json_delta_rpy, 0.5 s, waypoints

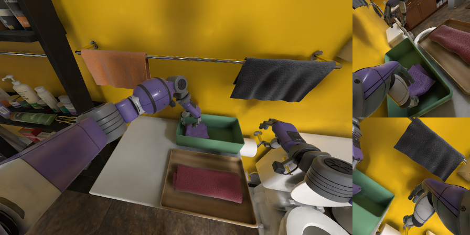R 510 -287 157, 55 0 -84, 84 1 55, 44, tips 15 17 124, 24 76 125, 6 77 125, -10 40 66. L 585 15 86, 0 19 -98, -2 98 19, 36, tips 14 -22 124, 23 -72 125, 6 -72 125, -10 -41 66. Base. Head 9 45. Camera 174 13 533, 70 11 -70, 16 -99 0

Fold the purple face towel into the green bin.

{"right": {"position": {"x": 0.0, "y": 0.1, "z": 0.0}, "thumb": {"thumb_x": 0.1, "thumb_y": -0.2, "thumb_z": 0.0}, "ring": {"ring_x": 0.0, "ring_y": -0.1, "ring_z": 0.1}}, "left": {"position": {"x": -11.4, "y": -5.8, "z": 48.8}, "rotation": {"roll": -7.1, "pitch": 0.3, "yaw": 9.3}, "thumb": {"thumb_x": 0.1, "thumb_y": 0.1, "thumb_z": 0.0}, "index": {"index_x": 0.0, "index_y": 0.5, "index_z": 0.0}, "middle": {"middle_x": 0.0, "middle_y": -0.1, "middle_z": 0.0}, "ring": {"ring_x": 0.0, "ring_y": 0.0, "ring_z": 0.1}}, "head": {"pan": 0.1, "tilt": 0.0}}
